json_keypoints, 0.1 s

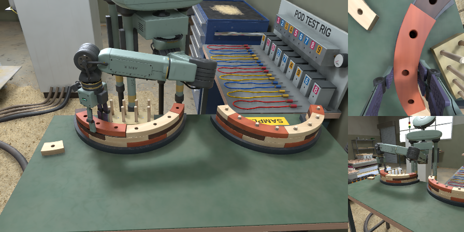R 467 -380 72, 0 0 -100, -60 80 0, 46. Base. Camera 1244 -490 636, -72 38 -58, 44 90 4
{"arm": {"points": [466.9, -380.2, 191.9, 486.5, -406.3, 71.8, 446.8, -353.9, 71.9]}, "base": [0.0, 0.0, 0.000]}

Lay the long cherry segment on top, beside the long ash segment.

{"arm": {"points": [467.2, -379.4, 186.8, 484.2, -401.8, 66.8, 450.0, -356.7, 66.9]}, "base": [-0.2, -0.1, 0.000]}
